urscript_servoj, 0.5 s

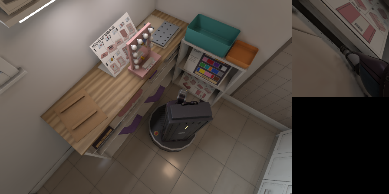R joints -1 40 -44 50 112 46 -28, 356 -467 -39, 41 -33 -85, 66 -54 53, 25, tips 47 87 63, 23 121 81, 3 128 85, -15 122 82, -33 101 74. Torso joints 31. Base. Camera -403 258 1817, 43 0 -90, -7 -100 -4
servoj([-0.0153, 0.6898, -0.7742, 0.8730, 1.9477, 0.8110, -0.4924])
rq_move(176)
set_thumb([0.047, 0.087, 0.063])
set_index([0.023, 0.121, 0.081])
set_middle([0.003, 0.128, 0.085])
set_ring([-0.015, 0.122, 0.082])
set_little([-0.033, 0.101, 0.074])
set_torso([0.031])
set_base([0.000, 0.000, 0.0000])

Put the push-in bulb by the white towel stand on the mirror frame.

servoj([0.0016, 0.6600, -0.7689, 0.8538, 1.9436, 0.8350, -0.5077])
rq_move(177)
set_thumb([0.047, 0.087, 0.062])
set_ring([-0.014, 0.121, 0.083])
set_little([-0.034, 0.104, 0.070])
set_base([0.000, 0.000, 0.0003])
